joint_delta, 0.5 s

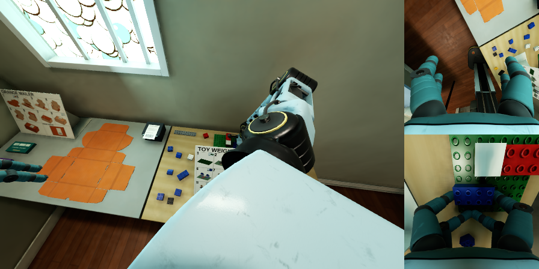R joints 49 84 -124 81 -69 13 -138, 187 -558 803, 4 0 -100, 50 -86 2, 57, tips 18 -33 130, 19 40 131, -19 5 124, -19 -6 125. L joints 111 42 -93 100 -73 98 -31, 458 152 1267, 0 0 -100, 0 -100 0, 112, tips 19 66 131, 19 -66 131, -19 -66 131, -19 66 131. Torso joints 873. Base. Head -52 54. Camera 98 -59 1563, 36 -46 -81, -79 -62 0

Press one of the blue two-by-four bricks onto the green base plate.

R510513501513479514514531t500485501i500514500m500534506r500466506 L500501500501500500500500 E501500
